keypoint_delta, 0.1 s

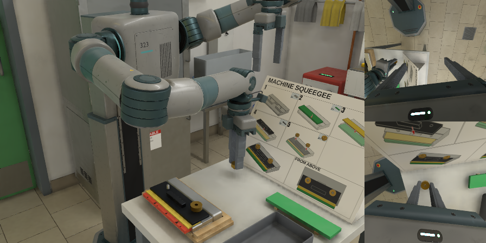R 155 538 930, 0 100 0, 33 0 -94, 29. L 280 284 1146, 0 100 0, 66 0 75, 128. Base. Camera 579, -1 39 92, 100 2 0

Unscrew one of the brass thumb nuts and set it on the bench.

R500520500511500474491500528 L500500500 B500500500
